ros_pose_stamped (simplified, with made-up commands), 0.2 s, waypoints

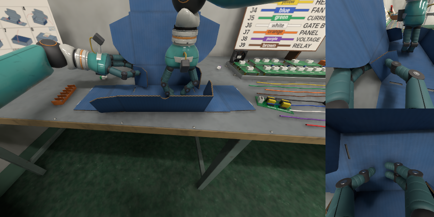R 501 -50 816, 0 1 -100, -1 100 1, 20, tips 0 -18 142, 12 19 144, -12 19 144. L 579 97 863, 24 -93 -29, -97 -21 -13, 26, tips 0 20 142, 12 -25 145, -12 -22 144. Base. Head 0 42. Camera 189 0 1023, 74 0 -67, 0 -100 0
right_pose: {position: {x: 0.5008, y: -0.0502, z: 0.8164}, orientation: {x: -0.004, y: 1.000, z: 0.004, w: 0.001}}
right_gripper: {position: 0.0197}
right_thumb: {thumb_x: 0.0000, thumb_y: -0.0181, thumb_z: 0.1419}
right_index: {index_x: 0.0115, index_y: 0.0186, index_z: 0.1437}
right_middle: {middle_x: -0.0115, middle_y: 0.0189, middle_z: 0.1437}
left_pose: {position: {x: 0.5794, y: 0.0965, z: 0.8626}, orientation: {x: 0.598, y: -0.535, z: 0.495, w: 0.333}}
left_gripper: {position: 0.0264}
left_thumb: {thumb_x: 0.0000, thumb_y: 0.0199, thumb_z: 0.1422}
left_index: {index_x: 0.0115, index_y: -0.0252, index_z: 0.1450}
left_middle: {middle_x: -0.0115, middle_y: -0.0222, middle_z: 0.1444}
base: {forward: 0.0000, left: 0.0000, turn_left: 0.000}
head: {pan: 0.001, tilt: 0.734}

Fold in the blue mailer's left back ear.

right_pose: {position: {x: 0.4994, y: -0.0546, z: 0.8014}, orientation: {x: -0.001, y: 1.000, z: -0.001, w: -0.005}}
right_gripper: {position: 0.0347}
right_thumb: {thumb_x: 0.0000, thumb_y: -0.0260, thumb_z: 0.1449}
right_index: {index_x: 0.0115, index_y: 0.0251, index_z: 0.1466}
right_middle: {middle_x: -0.0115, middle_y: 0.0259, middle_z: 0.1467}
left_pose: {position: {x: 0.5794, y: 0.0915, z: 0.8596}, orientation: {x: 0.593, y: -0.538, z: 0.500, w: 0.332}}
left_gripper: {position: 0.0093}
left_thumb: {thumb_x: 0.0000, thumb_y: 0.0111, thumb_z: 0.1403}
left_index: {index_x: 0.0115, index_y: -0.0137, index_z: 0.1431}
left_middle: {middle_x: -0.0115, middle_y: -0.0137, middle_z: 0.1434}
base: {forward: -0.0001, left: 0.0002, turn_left: 0.000}
head: {pan: 0.002, tilt: 0.734}
